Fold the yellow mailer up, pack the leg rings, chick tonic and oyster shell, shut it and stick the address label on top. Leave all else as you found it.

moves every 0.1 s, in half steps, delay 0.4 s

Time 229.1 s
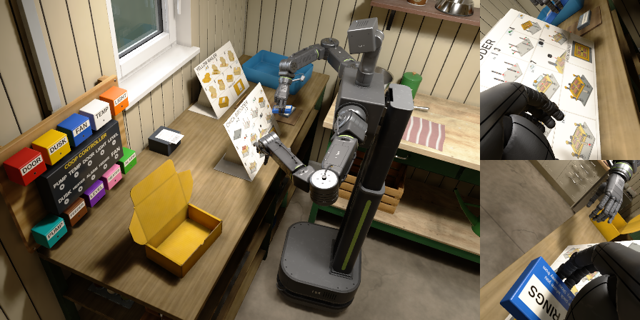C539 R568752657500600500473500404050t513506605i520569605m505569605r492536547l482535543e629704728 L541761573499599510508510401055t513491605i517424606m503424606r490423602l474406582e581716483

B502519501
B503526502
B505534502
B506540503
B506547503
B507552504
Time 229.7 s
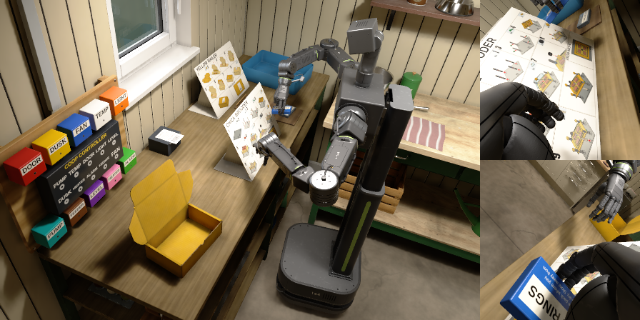C539 R567752655500600499473499404050t513506605i520569605m505569605r492536547l482535543e627704724 L540761571499600510508510401055t513491605i517424606m503424606r490423602l474406582e579716479

B507557504
B508561504
B508564504
B509567505
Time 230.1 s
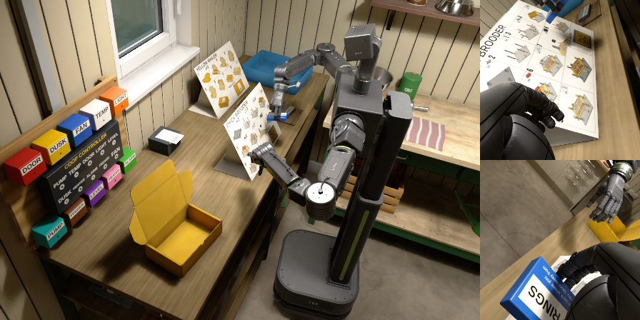C539 R559752638500600499474499403050t513506605i520569605m505569605r492536547l482535543e620704709 L534761554499599510509510401055t513491605i517424606m503424606r490423602l474406582e574716464

B509569505
B509570505
B509570504
B509569504
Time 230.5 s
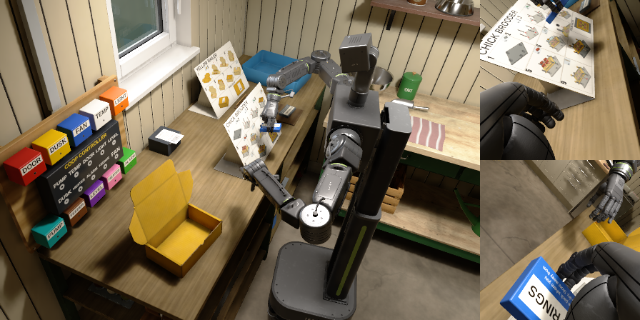C539 R549752614500600499475499403050t513506605i520569605m505569605r492536547l482535543e609704685 L525761530499599510510510401055t513491605i517424606m503424606r490423602l474406582e566716440

B509568504
B509565505
B508561505
Rt502515499 B507557504
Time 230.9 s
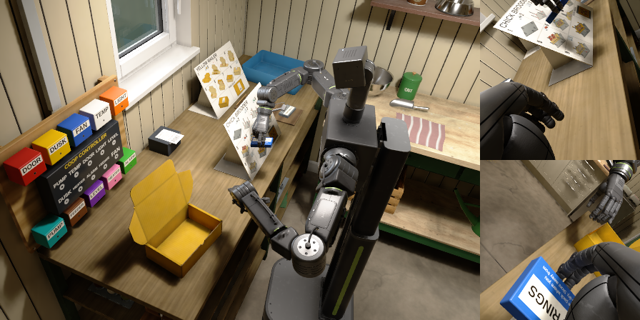C539 R538752586500600500476500403050t513506605i520569605m505569605r492536547l482535543e596704658 L514761501499599510511510401055t513491605i517424606m503424606r490423602l474406582e557716412

B507552503
B506546503
B505540503
B504533502
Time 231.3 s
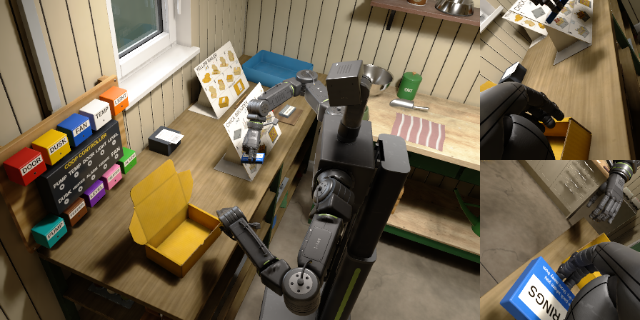C539 R527752558500600500478500403050t513506605i520569605m505569605r492536547l482535543e585704632 L504761473499599511512511401055t513491605i517424606m503424606r490423602l474406582e548716385

B504526502
B503518501
B502511501
hold
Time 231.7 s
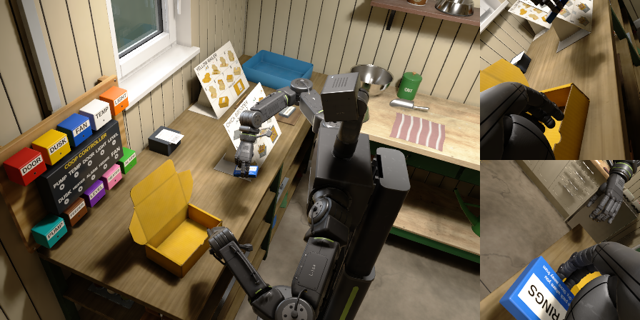C539 R520752539500600500478500402050t514506605i520569605m505568605r492536547l482535543e577704613 L498761453499599511513511401055t513491605i517424606m503424606r490423602l474406582e543716366

hold
Rt500515499
hold
hold
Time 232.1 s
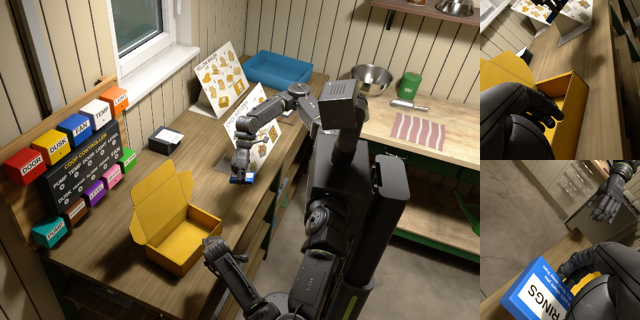C539 R516752531500600500479500402050t514506605i520569605m505568605r492536547l482535543e573704605 L495761445499599511514511402055t513491605i517424606m503424606r490423602l474406582e540717358

hold
hold
hold
hold
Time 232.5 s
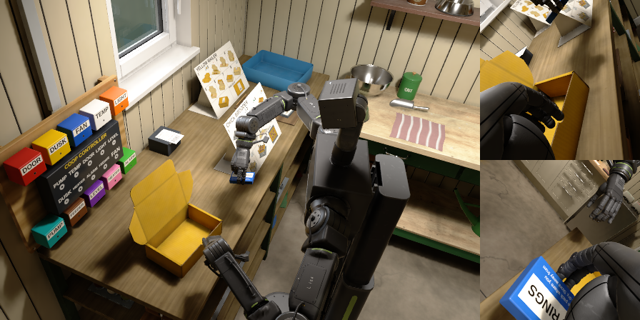C539 R517752531500600499479499402050t514506605i520569605m505568605r492536547l482535543e573704605 L495761446498599510514510401055t513491605i517424606m503424606r490423602l474406582e540716358

R489504486501502501500
R471510470500506503500
R445520444501510504500t499515499
R426526427503514506500
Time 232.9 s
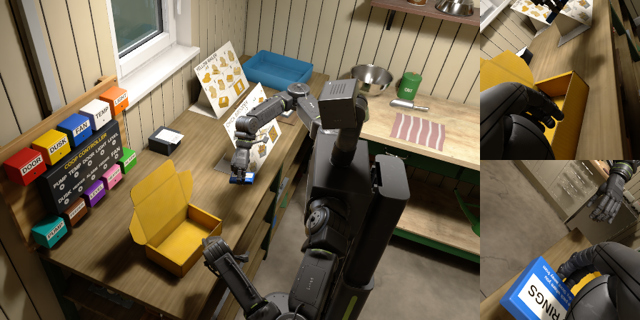C539 R517752531500600500479500402050t514506605i520569605m505568605r492536547l482535543e573704605 L495761445499599510514510402055t513491605i517424606m503424606r490423602l474406582e540716358

R413530415503516509500
R407530409504518510500e386506438
R409530407503518511500
R410530409504518510500
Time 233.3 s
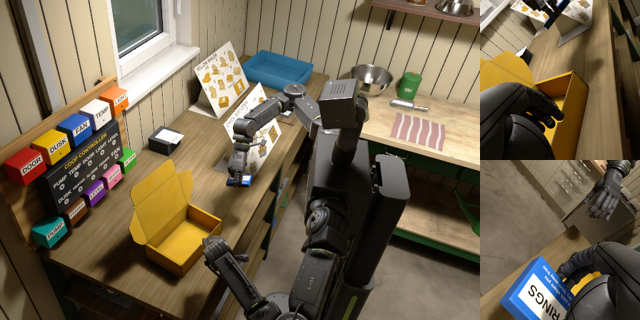C539 R512754527499600500476500403050t514506605i520569605m505568605r492536547l482535543e567705603 L495761446498599510514510401055t513491605i517424606m503424606r490423602l474406582e540716358

R410532409501516510500
R409532410501516510500
R407532409503518511500
R407530409504518510500
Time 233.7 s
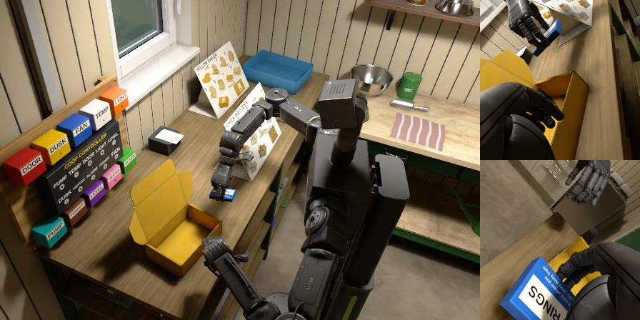C539 R497759513496600503467501406050t513506605i520569605m505569605r492536547l482535543e548706593 L495761445499599510514510401055t513491605i517424606m503424606r490423602l474406582e540716358

R409532407504518510500e430518389
R410532412503518511500e439520386
R417538419501516510500e451524391
R428546430501514510500e464532401
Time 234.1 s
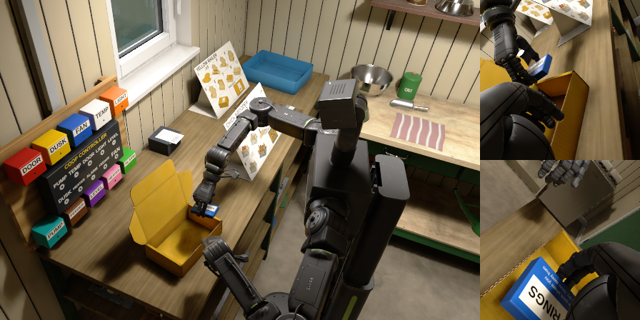C539 R481765498492600505458501409050t513506605i520569605m505569605r492536547l482535543e533710579 L495761445499599510514510401055t513491605i517424606m503424606r490423602l474406582e540716358

R454566453t502515499e481538426
R476584476
R494598494500502503500
R500600503
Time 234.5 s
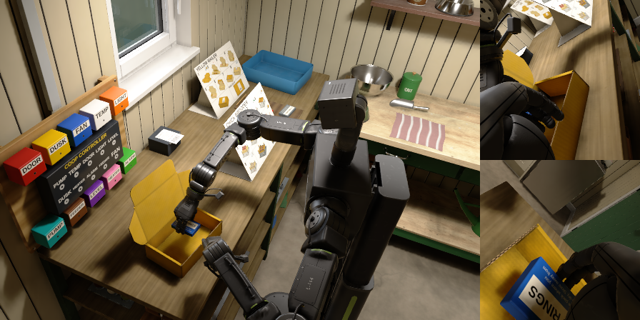C539 R465770482488599508449501414050t513506605i520569605m505569605r492536547l482535543e522713561 L495761445499599510514510402055t513491605i517424606m503424606r490423602l474406582e540716358

R503582503
R501560501
R503536500
R503522500
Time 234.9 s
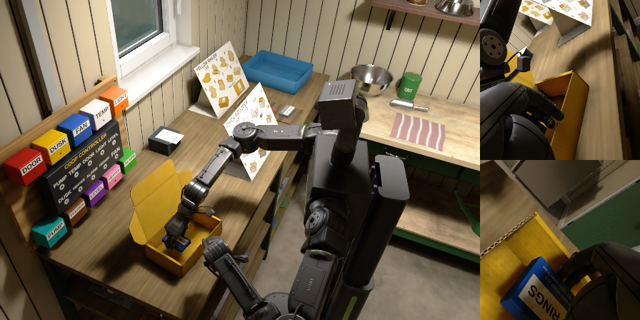C539 R459783476486599510446500416050t514506605i520569605m505568605r492536547l482535543e520720550 L495761445499599510514510402055t513491605i517424606m503424606r490423602l474406582e540716358

R504512501
hold
hold
hold
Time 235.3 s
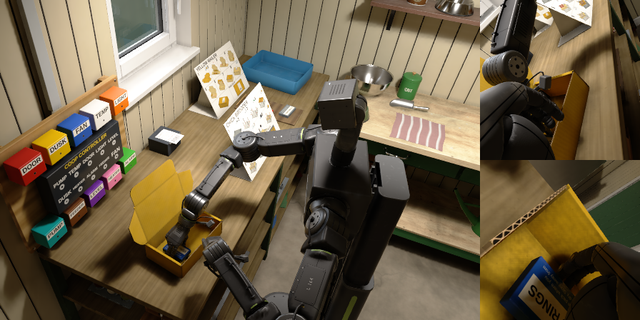C539 R458795476486598510446500416050t514506605i520569605m505568605r492536547l482535543e521727547 L495761445499599510514510402055t513491605i517424606m503424606r490423602l474406582e540716358

Rt500515499
Rt500511500i499495500m500495499
Rt500504500i500498500m500498500
Rt500499500i500501500m500501500
Rt500499500i500501500
Rt500499500i500502500m500502500
Rt500498500i500503500m500503500
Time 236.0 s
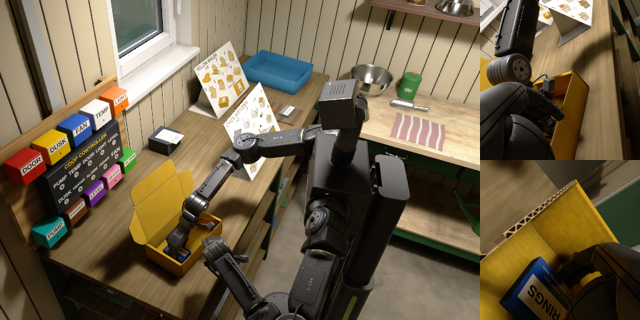C539 R459797476485598509446500416051t513506605i520569605m505569605r492536547l482535543e521728547 L495761445499599510514510402055t513491605i517424606m503424606r490423602l474406582e540716358

Rt500495500i500508500m500507500r500499501l500499501
Rt500494500i500511500m500508500r500498503
Rt499497500i500510500r500499505l500499503
Rt499500500r500499504l501498504
R503496503i500499500l501499505
R503486503i500497500r500500502
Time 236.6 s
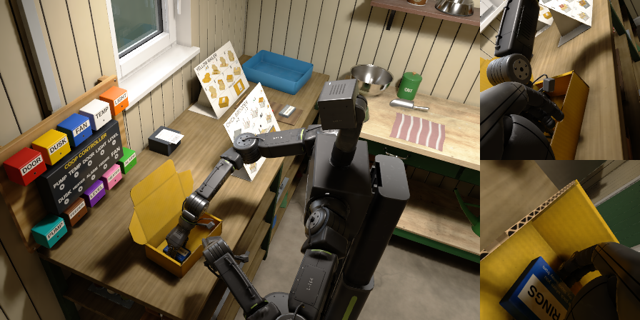C539 R459797476485598509446500416061t513501605i520575606m506575606r492535547l481535543e521728547 L495761445499599510514510402055t513491605i517424606m503424606r490423602l474406582e540716358

R503470503r500500502l500500503
R503440500
R503412500r500500502e490450518
R504388501e489436523
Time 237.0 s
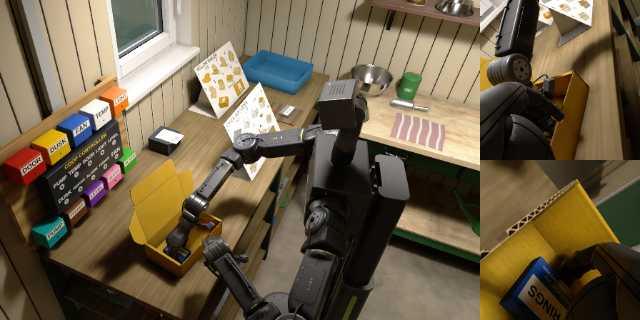C539 R458797476485598510446500416068t513499605i520581605m506579605r492534552l482533548e521728547 L495761445499599510514510402055t513491605i517424606m503424606r490423602l474406582e540716358

R510378507e491430528
R527392524499496499500e502440548
R546414544499492496500
R569440567497488494500
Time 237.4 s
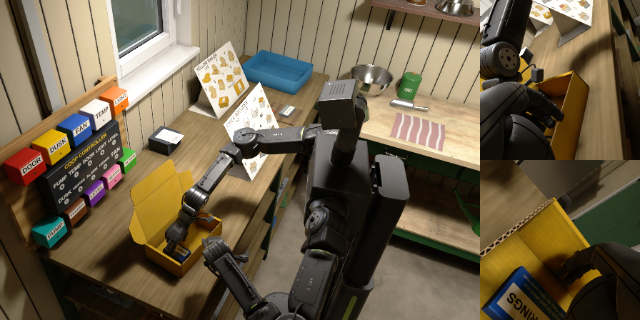C539 R458787476485598510446500416067t512499605i520579605m506579605r492534554l482533550e520724549 L495761445499599510514511402055t513491605i517424606m503424606r490423602l474406582e540716358

R586456581497484491500
R595466591497482491500
R597470593497482491500
R598472591497482491500e573478600
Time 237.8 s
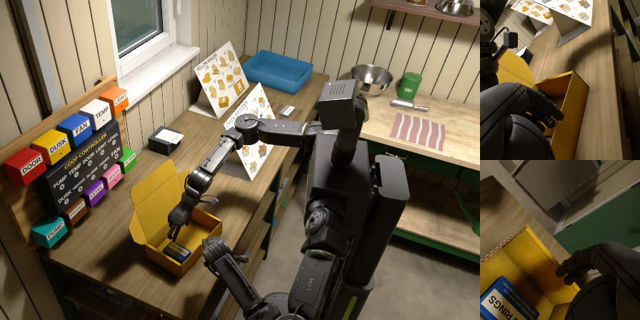C539 R463769480486599509448500415067t512499605i520579605m506579605r492534555l482533550e520713557 L495761445499599511514511402055t513491605i517424606m503424606r490423602l474406582e540716358

R598472591497482489500
R600472593497482489500
R598470594497482489500
R598472594496482490500
